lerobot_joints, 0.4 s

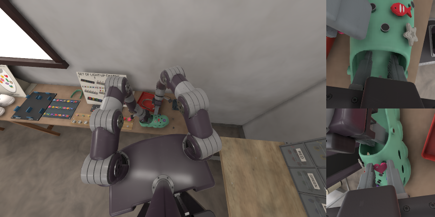R joints -9 54 31 67 27 55 -85, 406 -49 124, -44 31 -85, 83 -21 -51, 23. L joints -15 68 9 100 -97 -25 4, 376 7 52, -13 -40 -91, -95 30 0, 30. Torso joints 822. Base. Head -13 61. Camera 7 -15 900, 47 -11 -87, -23 -97 0
{"right_j1.pos": -9.1, "right_j2.pos": 54.2, "right_j3.pos": 31.2, "right_j4.pos": 66.9, "right_j5.pos": 27.1, "right_j6.pos": 55.1, "right_j7.pos": -84.7, "right_grip.pos": 24, "left_j1.pos": -15.0, "left_j2.pos": 68.3, "left_j3.pos": 9.4, "left_j4.pos": 100.2, "left_j5.pos": -96.7, "left_j6.pos": -25.2, "left_j7.pos": 4.4, "left_grip.pos": 32, "t1.pos": 822.4, "forward.pos": 0.0, "left.pos": 0.0, "turn_left.pos": 0.0, "pan.pos": -13.0, "tilt.pos": 60.9}

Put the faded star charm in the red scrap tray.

{"right_j1.pos": -9.1, "right_j2.pos": 55.7, "right_j3.pos": 31.2, "right_j4.pos": 65.9, "right_j5.pos": 27.4, "right_j6.pos": 54.5, "right_j7.pos": -85.0, "right_grip.pos": 0, "left_j1.pos": -15.0, "left_j2.pos": 68.4, "left_j3.pos": 9.4, "left_j4.pos": 100.1, "left_j5.pos": -96.5, "left_j6.pos": -25.2, "left_j7.pos": 4.2, "left_grip.pos": 32, "t1.pos": 822.3, "forward.pos": 0.0, "left.pos": 0.0, "turn_left.pos": 0.0, "pan.pos": -13.1, "tilt.pos": 60.9}
